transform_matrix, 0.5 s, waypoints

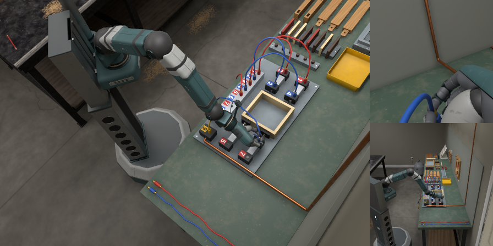R 578 -502 902, 80 -6 -59, -6 -100 2, 0, tips 18 37 103, 19 53 106, 7 43 64. Base. Camera 327 -1014 2100, -3 50 -87, 96 -22 -16
matrix: 0.592 -0.061 0.804 0.578 -0.021 -0.998 -0.060 -0.502 0.806 0.019 -0.592 0.902; gripper: 0.000; thumb: 0.018 0.037 0.103; index: 0.019 0.053 0.106; middle: 0.007 0.043 0.064
base: 0.000 0.000 0.000

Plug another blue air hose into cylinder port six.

matrix: 0.592 -0.073 0.803 0.564 -0.033 -0.997 -0.067 -0.501 0.805 0.014 -0.593 0.907; gripper: 0.011; thumb: 0.017 0.027 0.106; index: 0.017 0.067 0.107; middle: 0.006 0.043 0.072
